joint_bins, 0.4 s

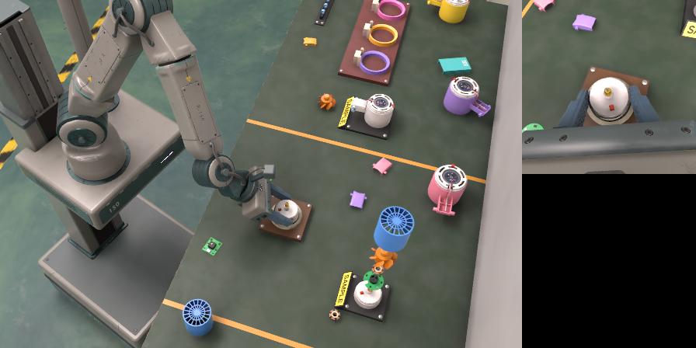R joints -45 27 -48 127 -76 -42 -122, 567 127 41, 55 43 -72, 62 -78 0, 56. Torso joints 478. Base. Camera 925 -451 1140, -34 46 -82, 80 60 0

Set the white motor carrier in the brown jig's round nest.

130 131 129 129 133 126 123 123 128 128 128 128
